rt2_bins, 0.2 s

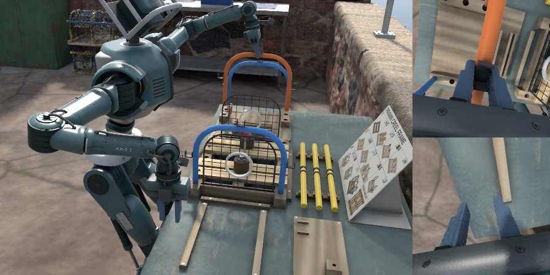R 264 -462 121, 2 0 -100, 100 -4 2, 34. L 438 521 341, 26 0 -97, -3 -100 0, 19. Base. Camera 512 -1406 826, -14 89 -43, 99 17 2

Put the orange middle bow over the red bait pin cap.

0 128 128 128 128 128 128 177 126 91 128 128 128 128 255 128 128 128
